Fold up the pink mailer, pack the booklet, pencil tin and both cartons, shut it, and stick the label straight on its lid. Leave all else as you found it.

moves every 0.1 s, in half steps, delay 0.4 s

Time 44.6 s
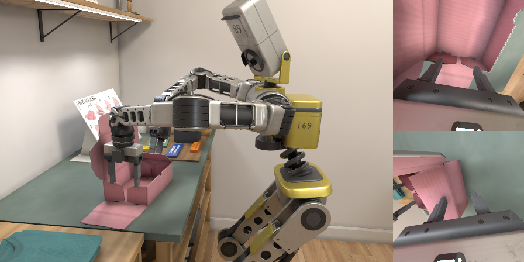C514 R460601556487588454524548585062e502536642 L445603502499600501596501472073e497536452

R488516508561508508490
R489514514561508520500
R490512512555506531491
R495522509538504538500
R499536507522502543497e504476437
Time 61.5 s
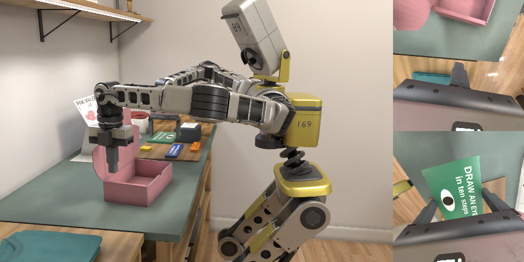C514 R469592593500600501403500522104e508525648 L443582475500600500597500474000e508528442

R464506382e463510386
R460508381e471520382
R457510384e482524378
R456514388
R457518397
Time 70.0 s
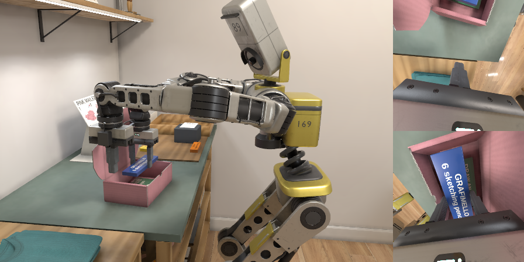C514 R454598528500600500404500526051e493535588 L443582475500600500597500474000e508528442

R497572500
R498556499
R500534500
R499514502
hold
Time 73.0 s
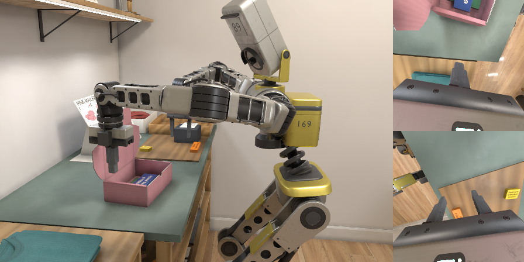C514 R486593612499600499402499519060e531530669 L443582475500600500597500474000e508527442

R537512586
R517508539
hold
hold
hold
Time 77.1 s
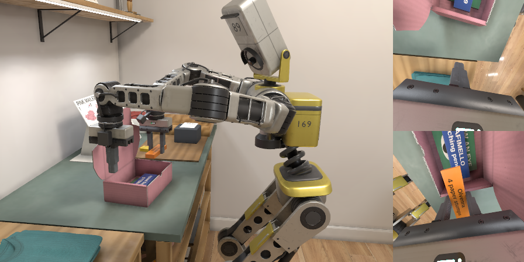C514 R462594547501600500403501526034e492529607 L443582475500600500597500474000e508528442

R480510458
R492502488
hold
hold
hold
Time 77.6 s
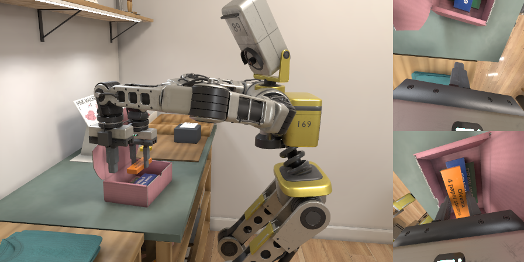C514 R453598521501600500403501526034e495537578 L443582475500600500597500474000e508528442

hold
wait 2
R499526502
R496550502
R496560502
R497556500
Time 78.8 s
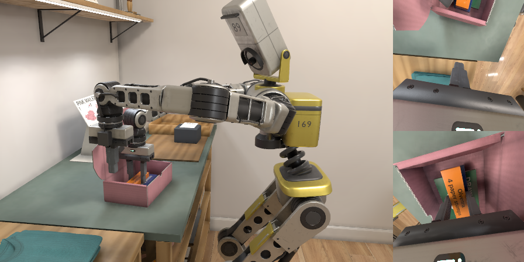C514 R451611522500600500403500526034e495545578 L443582475500600500597500474000e508528442

R500500500500500500516
hold
hold
hold
R500492500
R502450504
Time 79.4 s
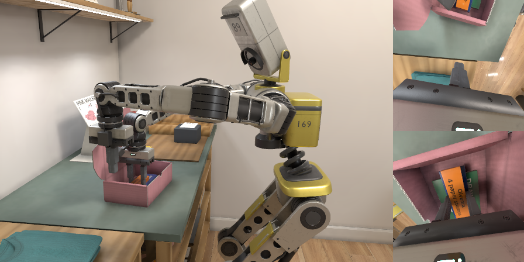C514 R451613522500600500403500526049e495546577 L443582475500600500597500474000e508528442

R507408513e492438527
R515410535e488428557
R524438563
R532466592
R541486612
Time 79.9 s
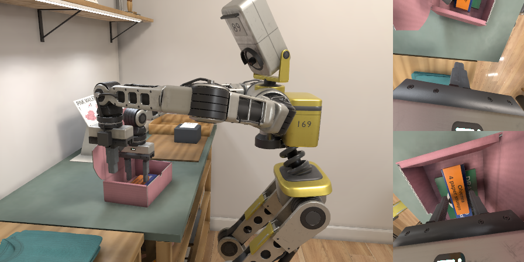C514 R452602523500600500403500526050e494539581 L443582475500600500597500474000e508528442

R543496622e508474637
R542500623e520478629
R538500622e529486621
R531500622501502498500e538494615
R508502622e543502603
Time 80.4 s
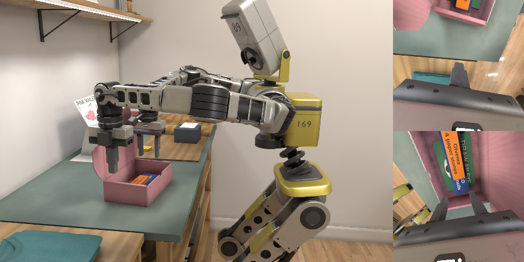C514 R461593548499600500403499526050e493527612 L443582475500600500597500474000e508528442

R485502621501504498506e544506589
R465502621501506498500e539510570
R452502618501506498513e535514556
R445504617501504498500e529514544
R445506617501504498500
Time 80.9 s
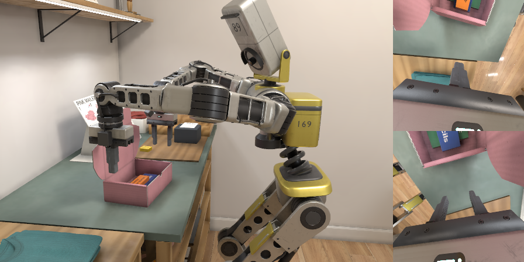C514 R466592581499600500404499528056e504526642 L444582475500600500597500474000e508528442

R443508616500506500500
R443512616502506501500
R444514612502506501500
R449512602502506501500e494512498
R467508563
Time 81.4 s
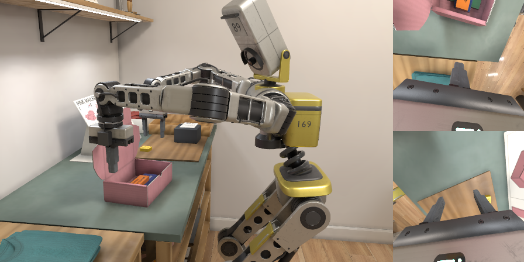C514 R452594614500600499405501533069e511531654 L443582475500600500597500474000e508528442

R487502523
R496500502
hold
hold
hold
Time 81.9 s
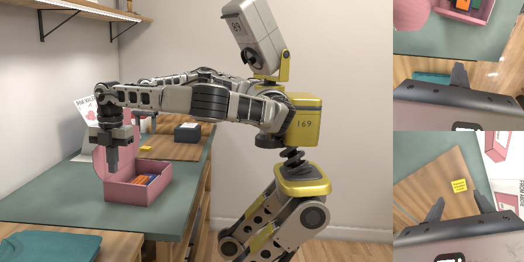C514 R442596635500600500407500536069e511534654 L443582475500600500597500474000e508527442

hold
hold
R501500498
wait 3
R500536500500498500500
R500574503500494500500
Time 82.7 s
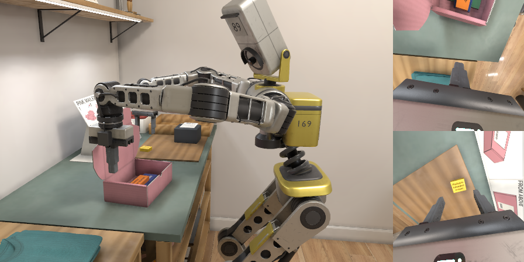C514 R442596635500600500407500536069e511534654 L443582475500600500597500474000e508527442

R500588503498494499500
R502580501
R501556498500498500500e497518495
R500530500
hold
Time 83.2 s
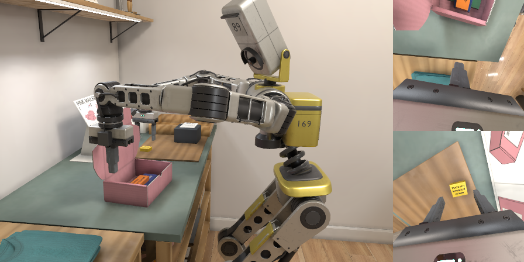C514 R442609636500600500406500533069e510540654 L443582475500600500597500474000e508527442

R500502500500500500464
hold
hold
hold
R500492500
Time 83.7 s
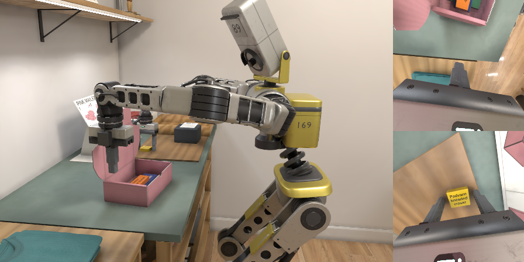C514 R442617635500600500405500532051e509543653 L444582475500600500597500474000e508528442

R500446500
R500398497
R508390483
R520412465500500500500e515454507
R536446436500498500500e512460504
R550474412
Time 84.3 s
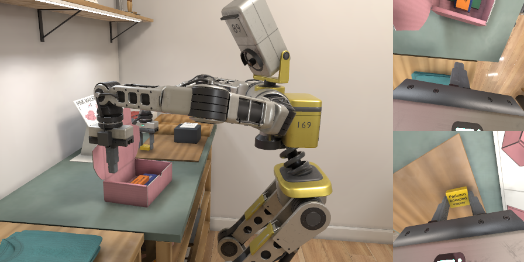C514 R442609635500600500405500532044e510538654 L443582475500600500597500474000e508528442

R557494397501496498500
R559500391498496499500
R562502388498496499500
R561500385498496499500e478480467
R558502385498496499500
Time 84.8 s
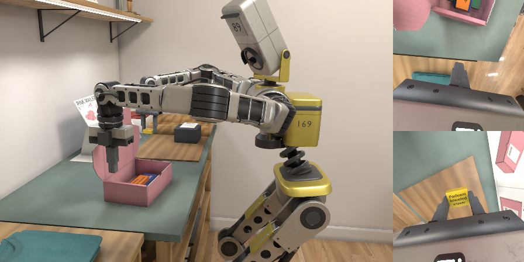C514 R451592619499600501405499531044e512530655 L443582475500600500597500474000e508528442

R550504386
R529504387500498500500
R506506384500498500500e453494411
R481510383e453502396
R463514383e458516389
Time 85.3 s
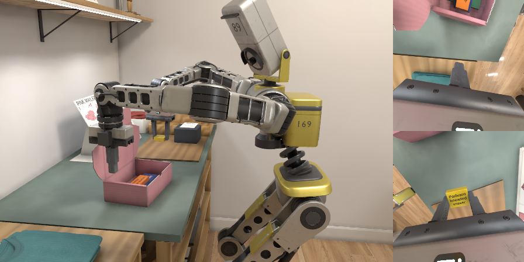C514 R467592588500600500404500528044e505526645 L444582475500600500597500474000e508528442

R453518383e466526383
R454520391e477526384
R471514433
R489506478
hold
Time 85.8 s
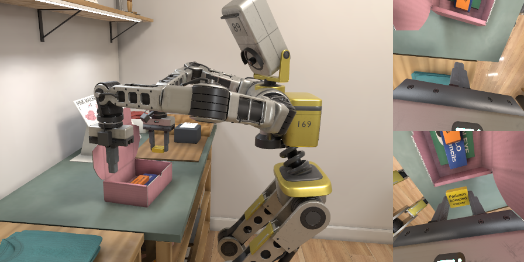C514 R463595556501600501404501527044e493529616 L443582475500600500597500474000e508528442

hold
hold
hold
R499498502
R498498503
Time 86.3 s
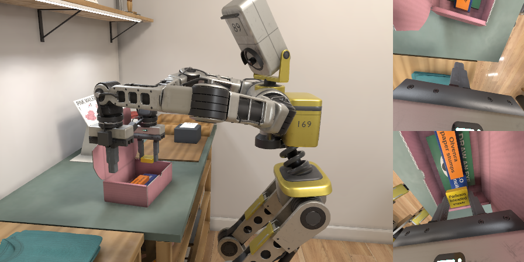C514 R458598544500600500404500527044e492531606 L443582475500600500597500474000e508528442

hold
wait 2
R499526502
R497550500
R497560500
R497556500
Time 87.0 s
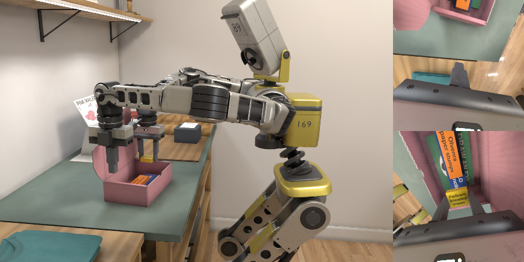C514 R458597544500600500404500527044e492531607 L443582475500600500597500474000e508528442

R497542500
R500524500e500506497
R500510500
R500502500500498500500
R500500500
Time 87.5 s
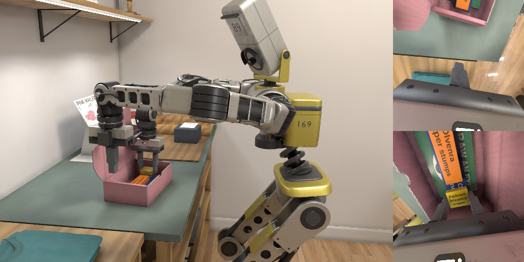C514 R457611544500600500404500527044e491539606 L443582475500600500597500474000e508528442

hold
hold
hold
hold
R501500498
hold
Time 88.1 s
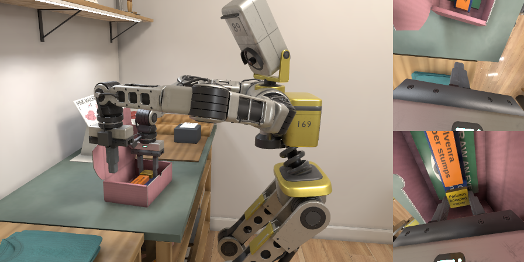C514 R457613544500600500403500526044e491539605 L443582475500600500597500474000e508528442

hold
hold
R500502500500500500515
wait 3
R500474500497500500500
R503432500490500502500
R504404508488500503500
R504402521488500503500e514448552
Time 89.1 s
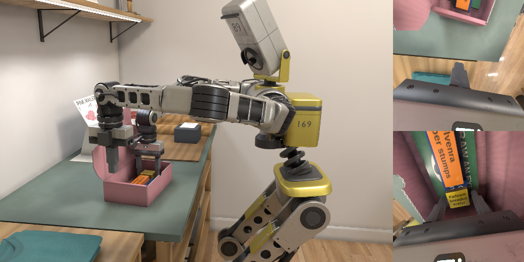C514 R457613544500600500403500526059e491539605 L443582475500600500597500474000e508528442

R502410535488500503500e520452565
R503416551488500503500e524464576
R502420565488500503495e529470579 L501480521500500503500
R501422570488500503500 L505448558502500507500
R493428569486500502495 L507424580502500510500
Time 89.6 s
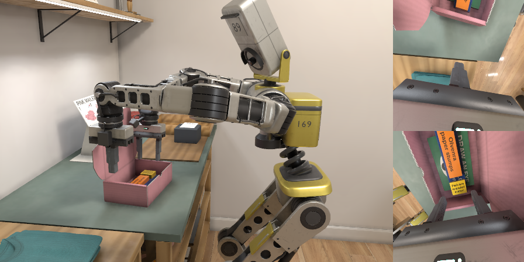C514 R458592547497600491403500526059e494528618 L443582475500600500597500474000e508528442

R480440563488500503500 L508418586501500511500
R458456553488500503495 L507420587501500511500
R434472544488500503500 L506422589504500511500e488454541
R436504526490500502496 L503430592504500511500e485454547
R466538498 L499442597502500510500e481462556
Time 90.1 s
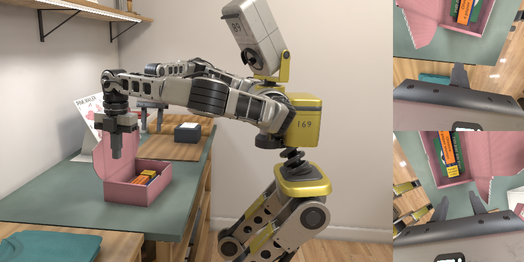C514 R457571565494597478403500526049e502523638 L445570488494600502596506474000e506522446

R490552484500500500486 L496456604502500510500e477470564
R497542488 L492468612504500511500e477474571
R498522493500500500488 L492474616504502511500e477476577
R500510497 L490474615504500511500e479478583
R501502498499500502486 L491480588502500510500
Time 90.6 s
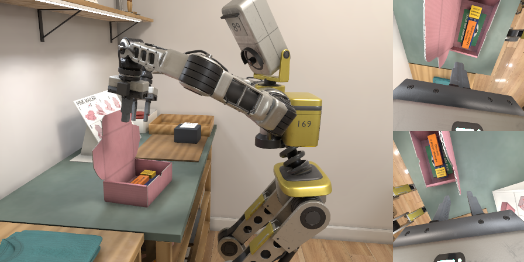C514 R445571572492595470403500526027e501528638 L446551514484599504595516475000e501511461

L497492542
R500500500500500500500
hold
R500500500
hold
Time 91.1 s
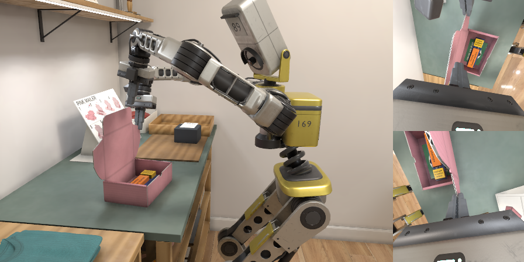C514 R445576570492595470403500526002e500529638 L444545541475597506593525475000e497506479

hold
L465504518
L437510534
L452532528
L484544507
L525538492e503502467
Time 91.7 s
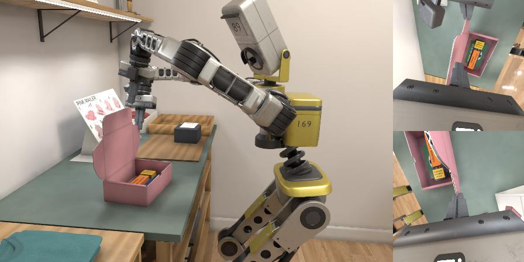C514 R445576570492595470403500526002e500529638 L443544541475597507593526475000e496507481

L555526485e514490447
L562530483e514496447
L554544487e509506456
L546560488e504512463
L540570488e499518469
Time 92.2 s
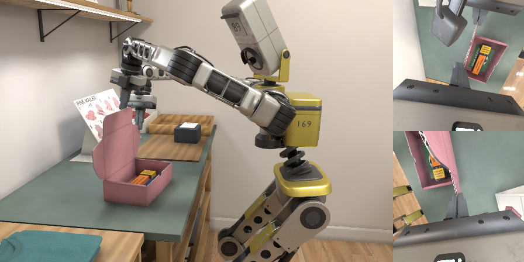C514 R445576570492595470403500525002e500529638 L439552545475596507593526475000e494509481

L529576493e493524479
L512580497e489528491
L496574502
L485562503
L471544507
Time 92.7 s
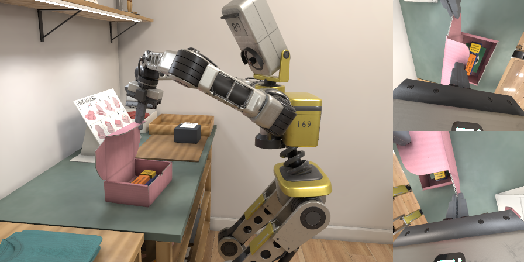C514 R445576570491595470403499525002e500529638 L452566541474596507593527475000e495513471

L461526510
R501500498500500500500 L471510507
L494500501
L535488492
L562480478e524476458
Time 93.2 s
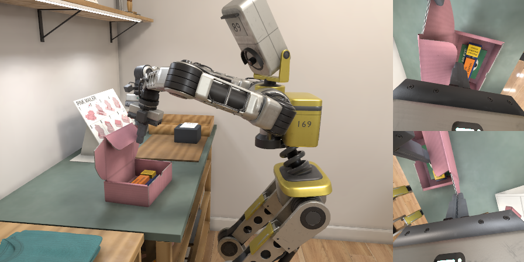C514 R445576571492595470404500526002e500529638 L448582542475597506593525475000e491520474

L542474444e533478439
L508472414e537492425
L488470400e540502422
L485468401501500498500e542506428
L481468403502502494500e540510437
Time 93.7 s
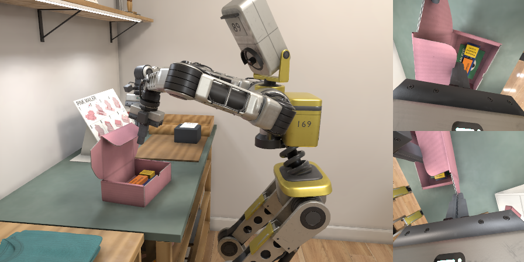C514 R445576571491595470404500526002e500529638 L454580539475597507593526474000e495517467

L472468403506502489500e534516448
L463470409510502485500e523516465
L455472415513502480512
L444478435516502477500
L436486452516502477532
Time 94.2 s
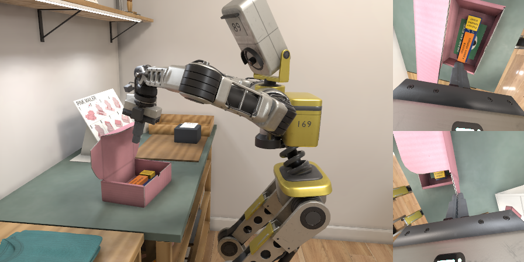C514 R445576570492595470404500526002e500529638 L450571512478597509594524474000e505519448

L440494473512502482500
L450500488508502486500
L457504496507502491500
L457504496507500491500
L460508499506500489496
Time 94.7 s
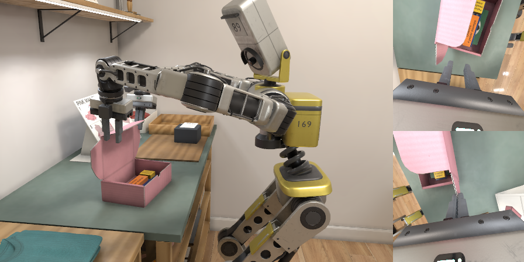C514 R445576570492595470404500526002e500529638 L435565494498597523596508475044e500523452

L480530509
L497550516500500500486
L501546511e505512481
L502532510
L501514506
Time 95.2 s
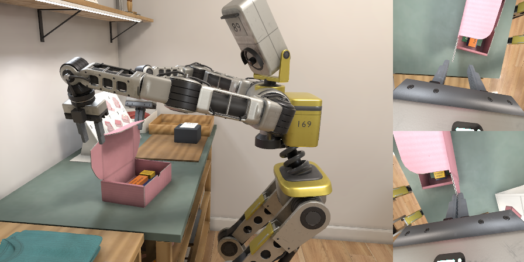C514 R445576570492595470404500526002e500529638 L424567494509595530596499473040e490528469

hold
hold
L500500500500500500488
hold
hold
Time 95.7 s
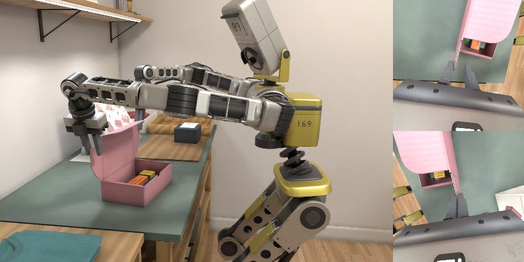C514 R445576570492595470404500526002e500529638 L425576496508595530596500473026e491530466

hold
L500500500500500500486
hold
hold
hold
